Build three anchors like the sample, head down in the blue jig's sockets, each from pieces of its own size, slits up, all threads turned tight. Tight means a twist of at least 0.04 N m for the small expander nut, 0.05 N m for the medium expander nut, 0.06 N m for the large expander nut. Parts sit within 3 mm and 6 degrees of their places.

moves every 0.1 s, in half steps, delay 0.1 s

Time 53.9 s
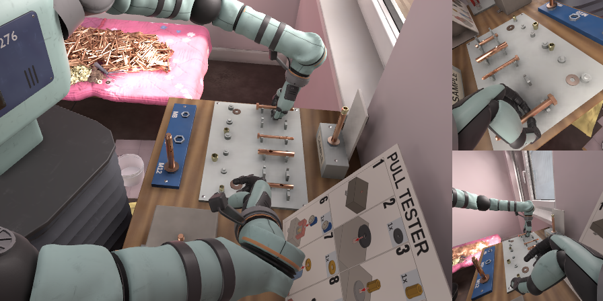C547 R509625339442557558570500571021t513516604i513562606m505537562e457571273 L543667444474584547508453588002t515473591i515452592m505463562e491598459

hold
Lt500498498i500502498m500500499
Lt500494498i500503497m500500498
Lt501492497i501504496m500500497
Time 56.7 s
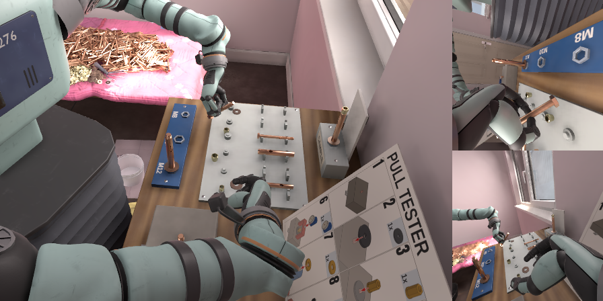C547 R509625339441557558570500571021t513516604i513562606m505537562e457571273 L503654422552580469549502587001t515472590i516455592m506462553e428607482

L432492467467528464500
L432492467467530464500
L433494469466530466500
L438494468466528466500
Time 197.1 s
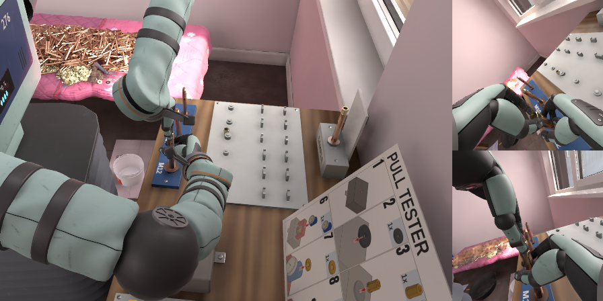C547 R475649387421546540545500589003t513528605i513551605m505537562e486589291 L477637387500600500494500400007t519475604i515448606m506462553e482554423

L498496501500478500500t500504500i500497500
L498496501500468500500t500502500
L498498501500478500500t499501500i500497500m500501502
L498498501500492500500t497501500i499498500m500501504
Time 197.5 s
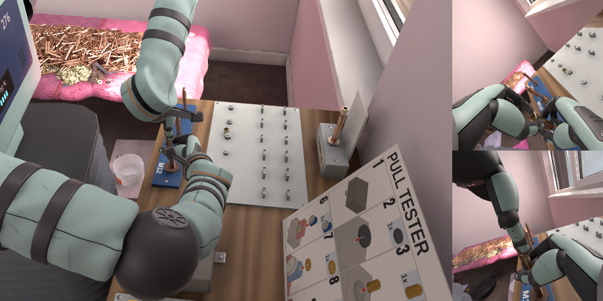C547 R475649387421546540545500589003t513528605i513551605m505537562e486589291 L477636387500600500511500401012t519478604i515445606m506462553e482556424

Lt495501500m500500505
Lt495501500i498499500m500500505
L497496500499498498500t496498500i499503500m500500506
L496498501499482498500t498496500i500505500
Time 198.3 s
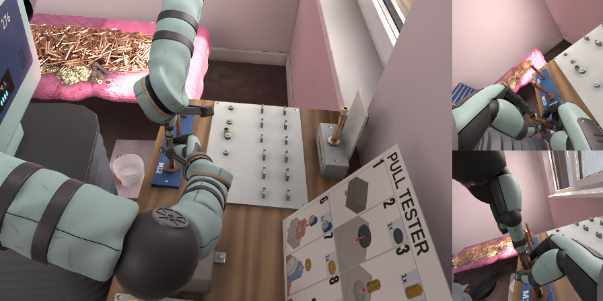C547 R475649387421546540545500589003t513528605i513551605m505537562e486589291 L477637387500600500527500404006t513475604i513449606m506463562e482559426

L496496501500534500500t501489496i502512495m500500498
L497498500500544500500t502481493i503519492m500500497
L498498501500544500500t502479492i504520490e497484490
L498498501500528500500i504521491m500500497
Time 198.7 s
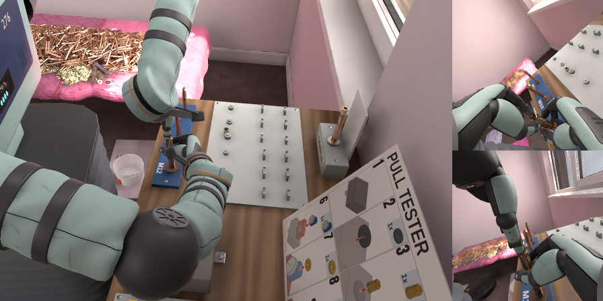C547 R475649387421546540545500589003t513528605i513551605m505537562e486589291 L476637387500600500501500400005t515474604i513451605m506463560e482555423

Lt499480493
Lt497480492m500500497
hold
Lt497485495i503516494
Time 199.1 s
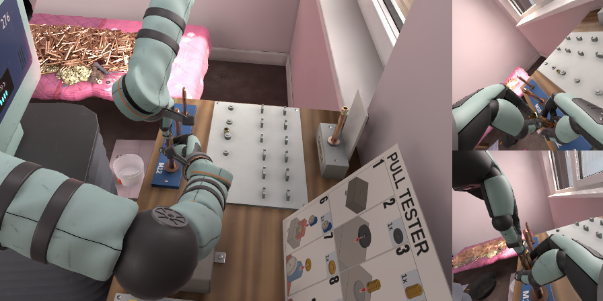C547 R475649387421546540545500589003t513528605i513551605m505537562e486589291 L476637387499600500493500400004t516473604i513451606m506463557e482554423

L498496501499498498500t499495499i501506498m500500501
L498496501499494498500t500501500i500500499
L498498501500492500500t500501500i499499500
L497498500500494500500t500502500i500499500
L497498500500494500500t500502500i500498500
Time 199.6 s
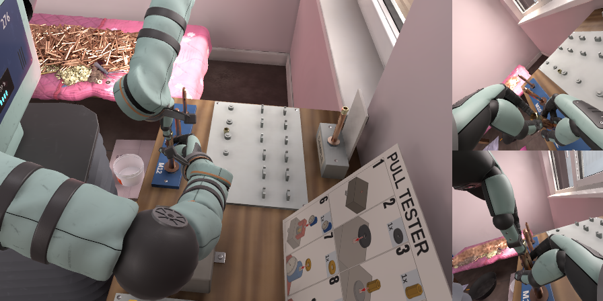C547 R475649387421546540545500589003t513528605i513551605m505537562e486589291 L476637387500600500498500400007t517475604i513448606m506463558e482555423

L498498501500488500500t500505500i500494500m500500501
L498498501500474500500t498504500m500500502
L500498500500464500500t497501500i500496500
L501496502500474500500m499500502
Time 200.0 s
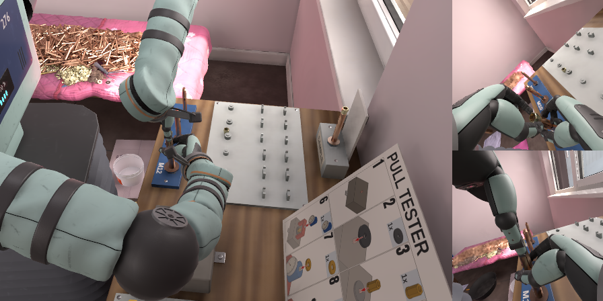C547 R475649387421546540545500589003t513528605i513551605m505537562e486589291 L476637387500600500512500401014t516479604i513443606m506463559e482557425

Lt498499500
Lm500500502
L496498501
L496498501500498500500t500498500i500504500m500501502
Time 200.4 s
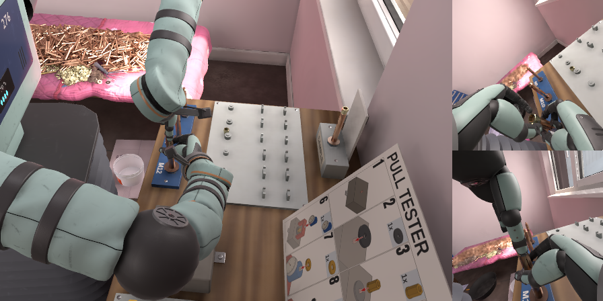C547 R475649387421546540545500589003t513528605i513551605m505537562e486589291 L477637387500600500520500402013t513478604i513443606m505463561e482558425

L496498501500496500500t500495500i500506500
L496498501500494500500i500506500
Lt499496500i500506500
L498498501500506500500t499496500i500506500
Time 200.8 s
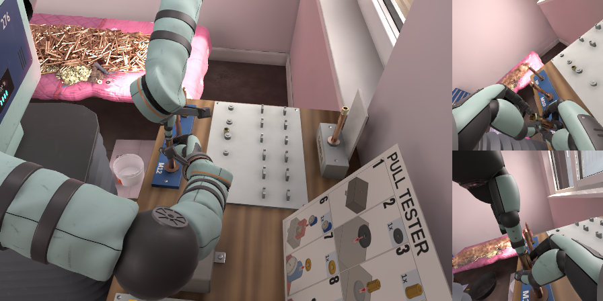C547 R475649387421546540545500589003t513528605i513551605m505537562e486589291 L476637387499600500523500403007t513475604i513448606m505464563e482559426

L498498501500522500500t500496499i501506498m500500499
L497498500499536498500t501488496i502513495m500500498
L497498500499546498500t502480492i504519491m500500497
L498498501500548500500t501479492i504520491
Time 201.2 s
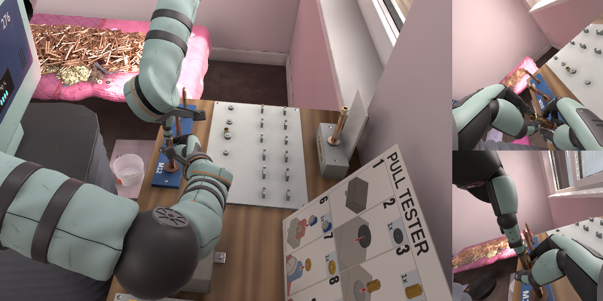C547 R475649387421546540545500589003t513528605i513551605m505537562e486589291 L476637387500600500503500400005t514474604i513450606m505464562e482555423

L498498501500530500500t500479492i504521491m500500497
L498496501500510500500t498479492
Lm500500497
Li504522490
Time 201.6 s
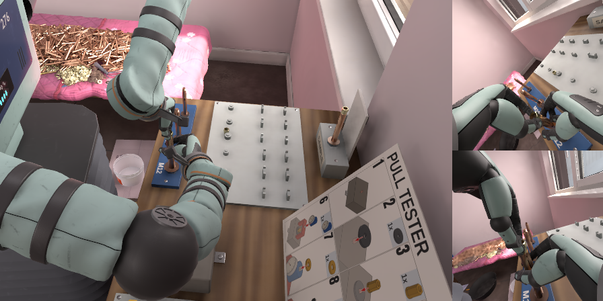C547 R475649387421546540545500589003t513528605i513551605m505537562e486589291 L476637387500600500485500401004t517473604i513450606m505463559e481553422

Lt497484494i503517493
L498498501500498500500t499495498i501506498m500500501
L498498501500496500500t500501500i500499500
L497498500500494500500t500501500i500499500
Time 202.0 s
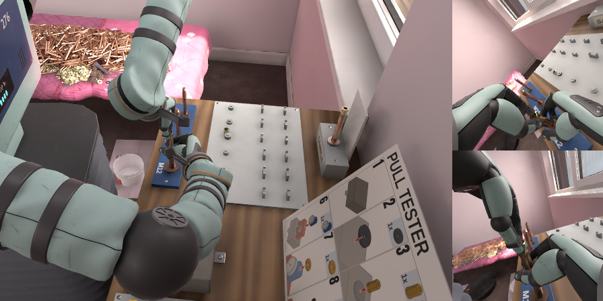C547 R475649387421546540545500589003t513528605i513551605m505537562e486589291 L476637387499600500487500401005t517474604i513449606m505463558e481553422

L497498500500492500500t500502500i500498500
L498498501500492500500t500502500i500498500
L498496501499488498500t499505500i500494500m500500501
L498496501499472498500t497504500m500500502e503518515
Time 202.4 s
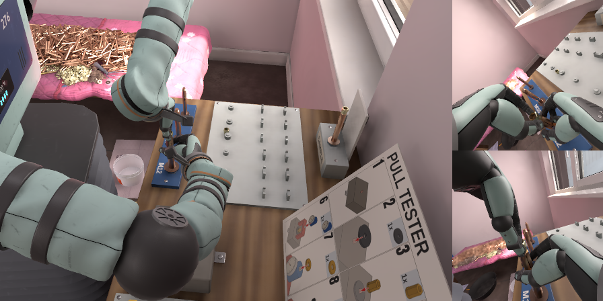C547 R475649387421546540545500589003t513528605i513551605m505537562e486589291 L476637387500600500494500400010t517477604i513446606m505463558e481554422

L501496502500460500500t497502500i500497500
L501498502500470500500t497500500m500500502
Lm500500502
hold
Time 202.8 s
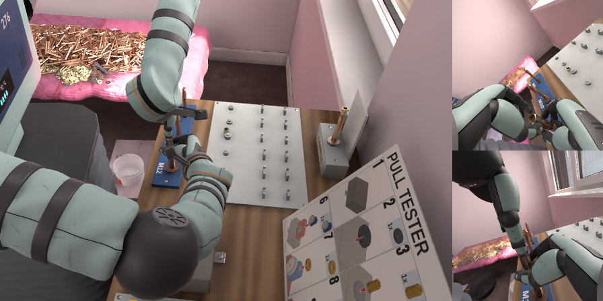C547 R475649387421546540545500589003t513528605i513551605m505537562e486589291 L477637387500600500514500401013t514479604i513443606m505463561e482557425

Lt499500500
Rt500498499i500503500 L496496501t499501500i500499499m500500501
Rt500492499i500508500 L498490501
R500496500t500489500i500511500 L498482501500498500500i500499500
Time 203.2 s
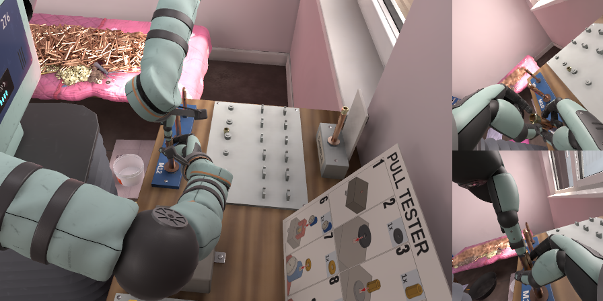C547 R475649387421546540545500589007t513526604i513554605m505537562e486589291 L477636387500600500514500401014t513479604i513442605m505464562e482557425

R502496499i499509500 L498474501500486500500
R503496498 L498470501500472500500
R505496497 L498476501500452500500
R509496496 L498484501500432500500
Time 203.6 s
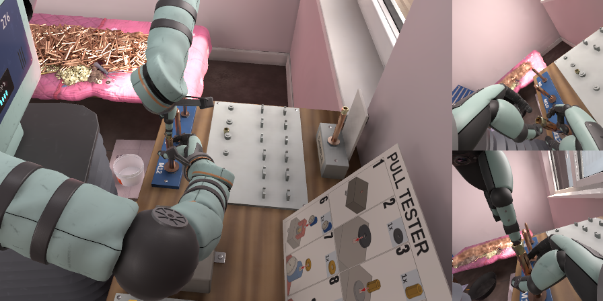C547 R476649386421546540545500589020t513517605i513562605m505537562e486589291 L477631387500600500535500406015t513479604i513441606m505464562e482556428

R519494492t500499500 L498492501500422500500e501548543
R527490486 L498496501500418500500e499558550
R533486474 L498496501500416500500
R538482463 L497496502500416500500
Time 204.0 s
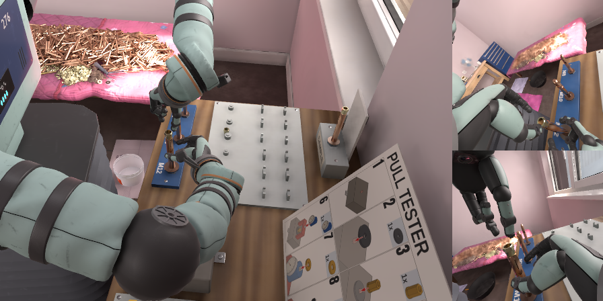C547 R482648383421546540545500589020t513516605i512562605m505537562e487586289 L477630387500600500583500444015t513479604i513441606m505464562e481567439

R542476448500502500500 L498496501500416500500
R543468432500504497500 L501496502500416500500
R544460421498510494500 L502494503500416500500
R545456416495516494500 L502494503500418500500
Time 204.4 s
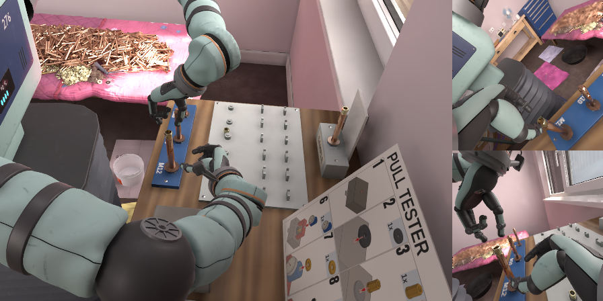C547 R492642369424548544549500587020t513516605i512562605m505537562e485579279 L478629387500600500600500505015t513479604i513441606m505464562e477579453

R547452412494522495500 L502494503500416500500
R549450413493524493500 L505494506500418500500e458554555
R547450417494524492500 L516490518500432500500
R541454424494522492500 L529486533498448501500
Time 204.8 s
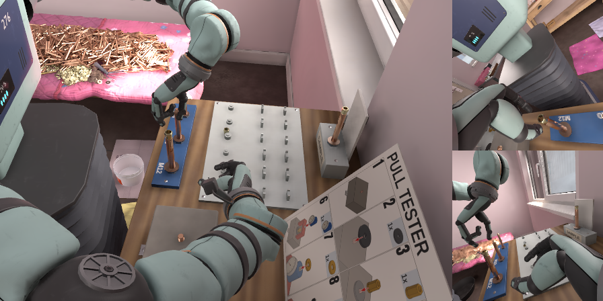C547 R504631350435554554564501577020t513516605i512562605m505537562e477567264 L480628389500600500580500560015t513479604i513441606m505464562e468589465

R531464443495516494500 L546494551500468500500
R520478463498510497500 L559510566500486500500
R510488483499504498500 L567530573
L568550574
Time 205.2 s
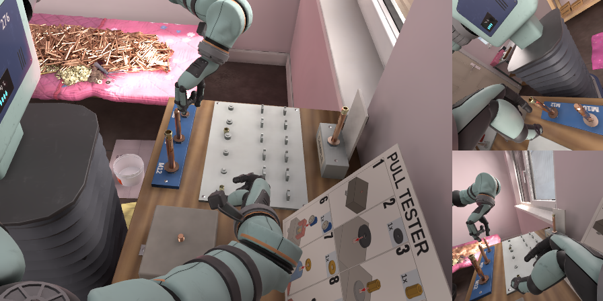C547 R509626341442557558571500571020t513516605i512562605m505537562e473562259 L492631402500600499569501572015t513479604i513441606m505464562e464588472

R498498501 L563564571
L555572564
L546580553
L538582542
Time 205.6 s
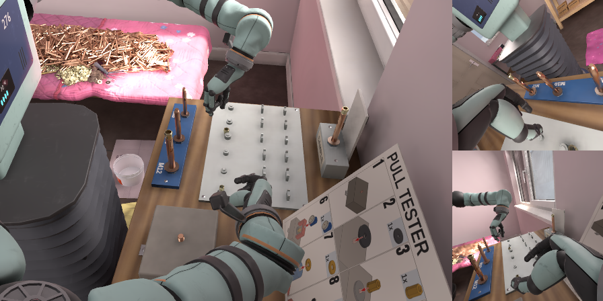C547 R509626341442558558571500571020t513516605i512562605m505537562e473562259 L505647416499600499569501572015t513480604i513441606m505464562e464590470

L525564529
L514542519
L504520509
hold
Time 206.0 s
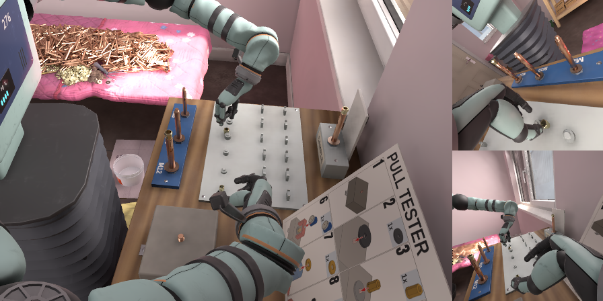C547 R509627341442557558571500571020t513516605i512562605m505537562e473562259 L510657421500600499570501572015t513480604i513441606m505464562e465594466

L497498500
hold
L499498498
L499502498
L497510500
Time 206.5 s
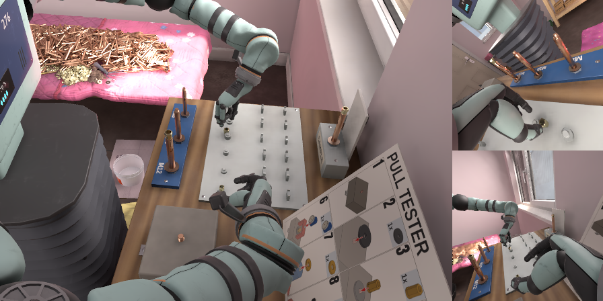C547 R509627341442557558571500571020t513516605i512562605m505537562e473562259 L510658421500600500570500572015t513480604i513441606m505464562e466594466

L497518500502502499500
L499524498
L499522498500502500500
L497518500500502500500
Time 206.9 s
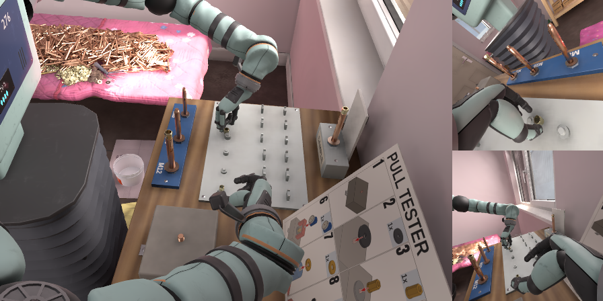C547 R509627341442557558571500571020t513516605i512562605m505537562e473562259 L510663420500600500571500571015t513480604i513441606m505464562e466596464

L496512501
L497504500
hold
hold
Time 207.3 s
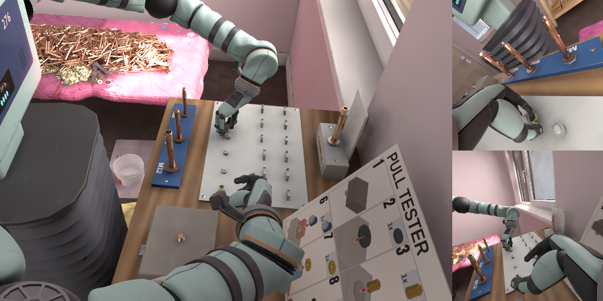C547 R509627341442557558571500571020t513516605i512562605m505537562e473562259 L510665420500600500571500570015t513479604i513442606m505464562e466597463

Lt500497500i500503500
Lt500495500i500505500
Lt500495500i500506500
Lt500496500i500506500
Lt500496500i500506500
Lt500496500i501506500
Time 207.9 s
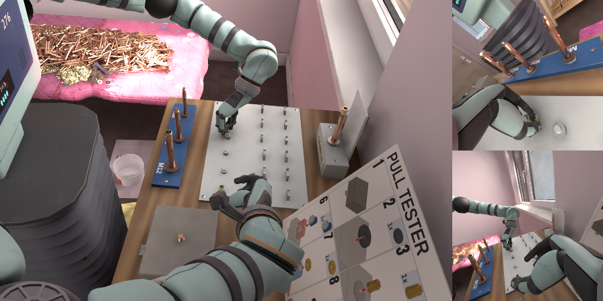C547 R509627341442557558571500571020t513516605i512562605m505537562e473562259 L510665420500600500571500570006t513474604i513448606m505464562e466597463

Lt500499500
Lt500496499i501505498m500500499
Lt501491497i501509496m500500498
Lt501488496i501510496m500500497
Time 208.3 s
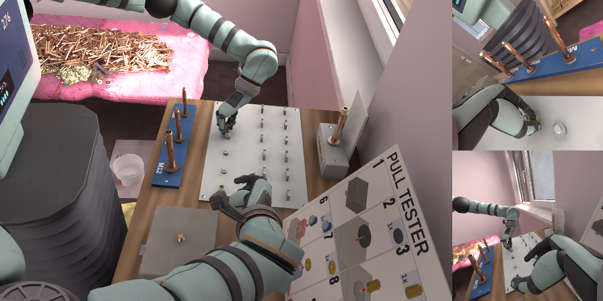C547 R509627341442557558571500571020t513516605i512562605m505537562e473562259 L510665420500600500571500570004t513474605i514451606m505463562e466597463

hold
L497494500i502511496m500500497
L497490500
L496482501m500500497
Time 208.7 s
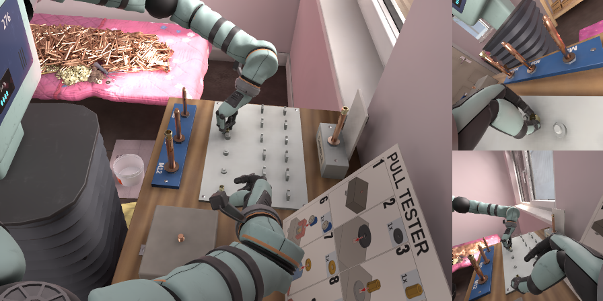C547 R509627341442557558571500571020t513516605i512562605m505537562e473562259 L510665420500600500571500570003t513472604i513451605m505463559e466597463

L496476501
L498478501
L498482501t501489497m500500498
hold
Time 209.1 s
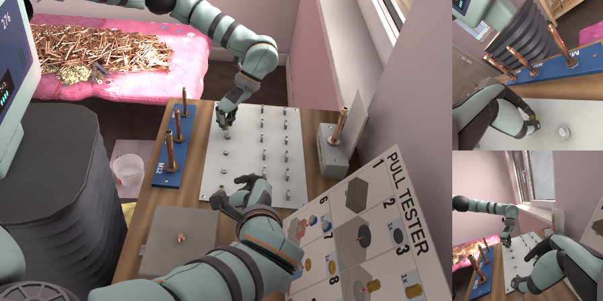C547 R509626341442557558571500571020t513516605i512562605m505537562e473562259 L510661420500600500571499570003t513473604i514451605m506463556e466595465

hold
Lm500500498
L497496500
L497494500
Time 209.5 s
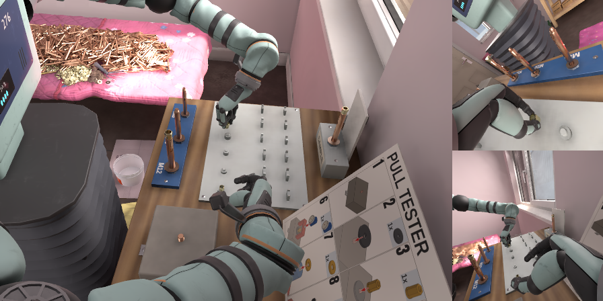C547 R509627341442557558571500571020t513516605i512562605m505537562e473562259 L510660420500600500571500570003t513473604i514451605m506463554e466595465

L489484498500492500500
L479472495500480500500
L464452491500466500500
L452438488500454500500e444506562
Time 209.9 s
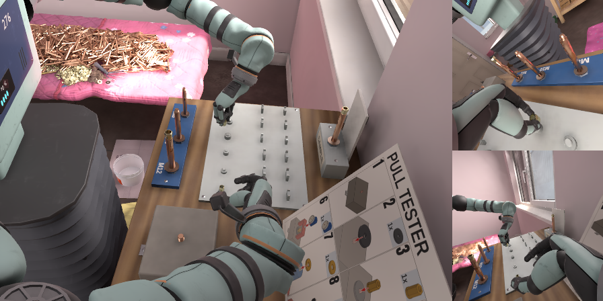C547 R509627341442557558571500571020t513516605i512562605m505537562e473562259 L506654419500600501560499580003t513473604i514451605m506463553e461594472

L445434485498446501500
L441438483498442501500
L441444483498440501500
L441450483496440501500
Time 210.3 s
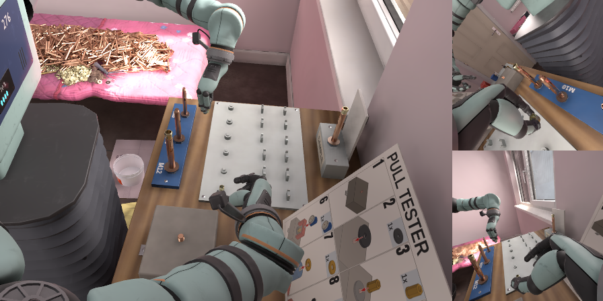C547 R509626341442557558571500571020t513516605i512562605m505537562e473563259 L494641416500600501521499598003t513473604i514451605m506463553e446595485

L441460483496442501500
L444470484498444501500
L452484485498452501500
L463496490498464501500
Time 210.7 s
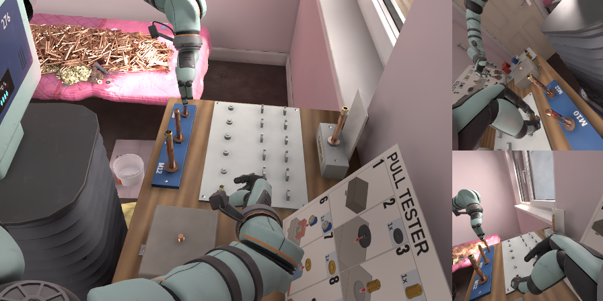C547 R509626341442557558571500571020t513516605i512562605m505537562e473563259 L482635412501600500480500598003t513473604i514451605m506463553e434595492

L478504494498480501500
L490506497498492501500
hold
hold
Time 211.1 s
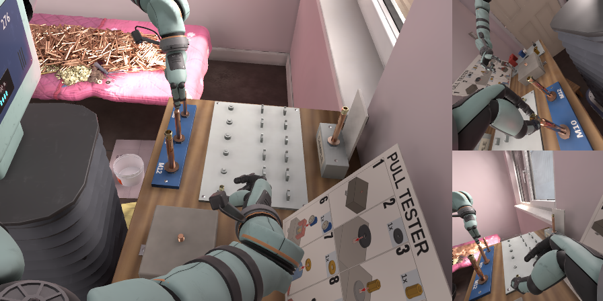C547 R509627341442557558571500571020t513516605i512562605m505537562e473563259 L479636411500600499471501596003t513473604i514451605m506463553e431596493

hold
R492502516500498500500 L497498500
R487510537501494502500 L497500500
R481518563502490503500 L497502500501500502500
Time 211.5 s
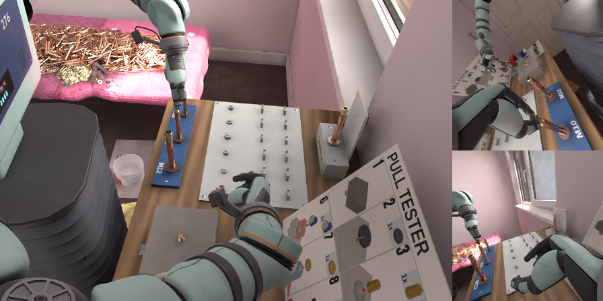C547 R508628345440557557569500572020t513516605i512562605m505537562e475564261 L479636411500600499471501596003t513473604i514451605m506463553e431596493

R476526586503486505500 L498502501
R471532600505484506500 L498502501
R469534604505484506500 L498504501t502489497i501510497m500499499
R467534605503484505500
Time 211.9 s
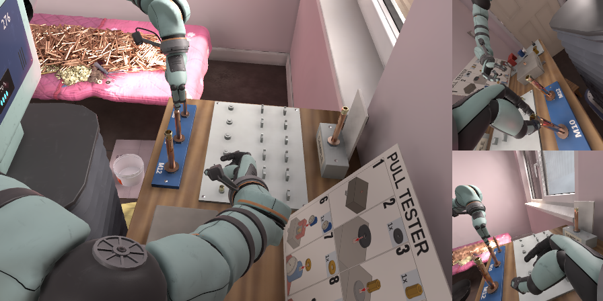C547 R502635365431552551560501580020t513516605i512562605m505537562e484573275 L479638411499600499471500596003t513473604i513451605m506463553e431597492

R467532605505484504500
R467534605506484505500 L497498500500508500500
R467534605503486505500 L499498498500518500500
R465532599502488503500 L499498498500532500500
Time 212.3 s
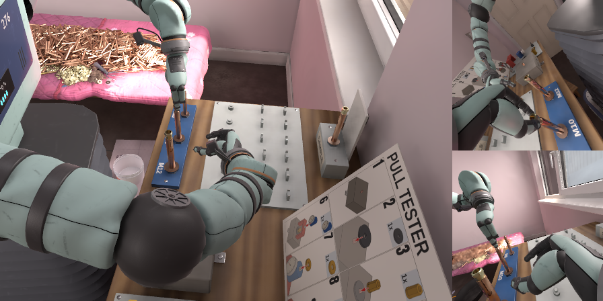C547 R495643389423547543549501587020t513516605i512562605m505537562e489583296 L479638411499600499477500597003t514472604i513451606m506462552e432596492

R463528588504492502500 L496498498500550500500
R462524574503496500500 L496498498500574500500
R462522560 L498498497500592500500
R461514542 L499498496500598500500
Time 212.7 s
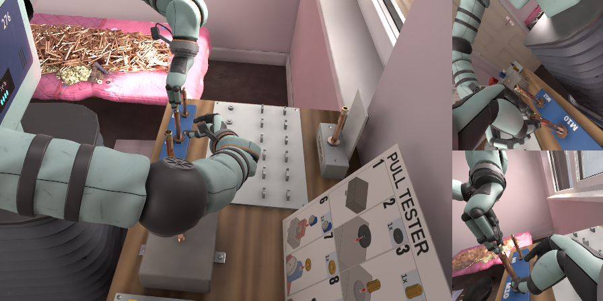C547 R487649406420545540545500589020t513516605i512562605m505537562e488591311 L479638411499600499529501596003t514472604i513451606m506462552e442593488

R461508528 L498498497502600499500
R462506520 L498498497500600497500
R467504516 L496498498500600500500
R475500510 L497498500500602500500t500490497i502512496
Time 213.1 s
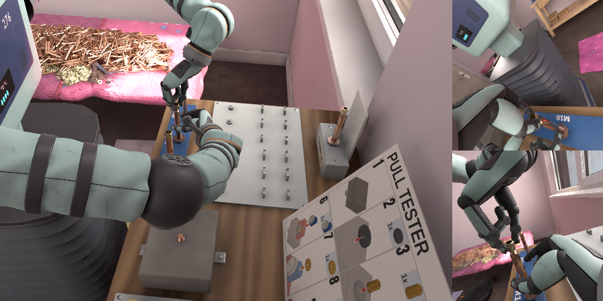C547 R479651412421546540545500589020t513516605i512562605m505537562e487594314 L479638411499600500587501549003t514472604i513451606m506462552e459586478

R482498506 L499498498500600500500
R490498503 L499498498502600499500
L497498500500600497500
L497498500500602500500
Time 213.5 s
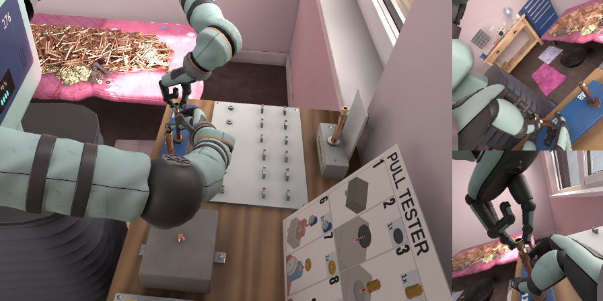C547 R477652413421546540545500589020t513516605i512562605m505537562e487594314 L479638412500600500597500475003t514472604i513451606m506462552e471574465

L497498500500600500500
L498498501500600500500
L498498501500600500500
L499498498500600500500
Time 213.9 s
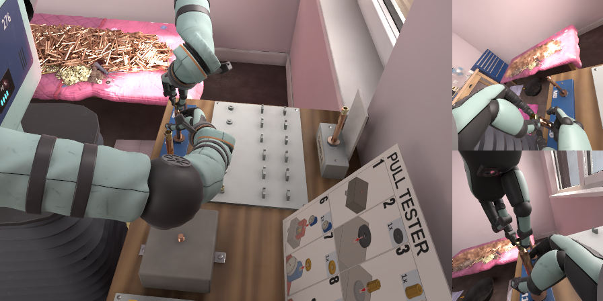C547 R477652413421546540545500589020t513516605i512562605m505537562e487594314 L479638412500600501552500415003t514472604i513451606m506462552e477562453

L497498500500600500500
L498498501500600500500e502460472
L500498500500598500500
L499498498500598500500
